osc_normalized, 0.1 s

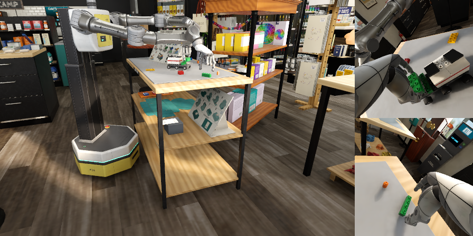R 896 -201 912, 0 0 -100, 84 -55 0, 51, tips 11 5 134, 17 97 135, 7 47 80, -11 44 71. L 725 61 938, -1 1 -100, 21 98 1, 37, tips 13 -15 134, 17 -89 135, 7 -48 68, -11 -46 60. Base. Camera 1002 -1631 1167, -19 90 -38, 98 20 -2

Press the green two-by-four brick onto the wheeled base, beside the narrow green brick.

[0.000, 0.000, 0.000, 0.000, 0.000, 0.000, 0.01, 0.000, 0.000, 0.000, 0.000, 0.000, 0.000, 0.000, 0.000, 0.000, 0.000, 0.000, 0.000, -0.003, 0.000, -0.032, 0.000, 0.000, 0.000, 0.58, 0.000, 0.000, 0.000, 0.000, 0.000, 0.000, 0.000, 0.000, 0.000, 0.000, 0.000, 0.000, 0.000, 0.000, 0.000]
